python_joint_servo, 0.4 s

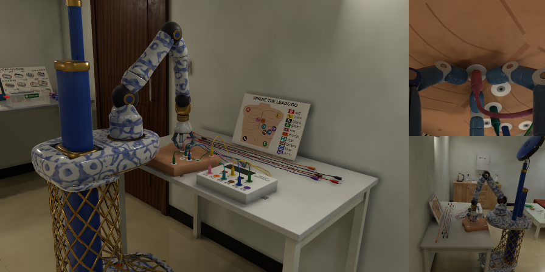R joints 15 33 14 135 -34 14 113, 377 -11 56, 0 -1 -100, 12 -99 1, 25, tips 0 -20 133, 18 10 133, -18 10 132. Torso joints 590. Base. Camera -760 -1255 614, 69 67 -28, 70 -71 3
arm.servo_j([0.257, 0.579, 0.246, 2.361, -0.589, 0.252, 1.972])
arm.gripper.move(0.025)
arm.move_thumb(0.000, -0.020, 0.133)
arm.move_index(0.018, 0.010, 0.133)
arm.move_middle(-0.018, 0.010, 0.132)
torso.move(0.590)
base.move(0.000, 0.000, 0.000)

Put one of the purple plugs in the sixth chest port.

arm.servo_j([0.451, 0.423, 0.506, 2.336, -0.412, 0.461, 1.850])
arm.gripper.move(0.024)
arm.move_thumb(0.000, -0.021, 0.133)
arm.move_index(0.017, 0.010, 0.133)
arm.move_middle(-0.017, 0.010, 0.132)
